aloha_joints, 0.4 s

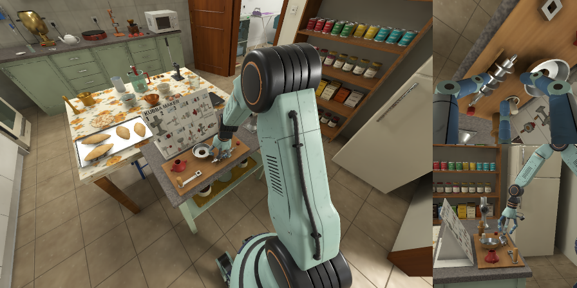R joints 11 28 113 16 20 -46, 486 -79 95, 22 3 -97, 91 35 22, 55, tips 0 -36 147, 31 18 147, -31 18 147. Torso joints 282. Base. Camera 42 173 731, 59 -31 -75, -47 -88 0
[0.191, 0.486, 1.970, 0.280, 0.355, -0.797, 0.39, 0.000, -0.036, 0.147, 0.031, 0.018, 0.147, -0.031, 0.018, 0.147, 0.282, 0.000, 0.000, 0.000]

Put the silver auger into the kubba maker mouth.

[0.189, 0.532, 1.952, 0.299, 0.327, -0.814, 0.39, 0.000, -0.036, 0.147, 0.031, 0.017, 0.147, -0.031, 0.017, 0.147, 0.282, 0.000, 0.000, 0.000]
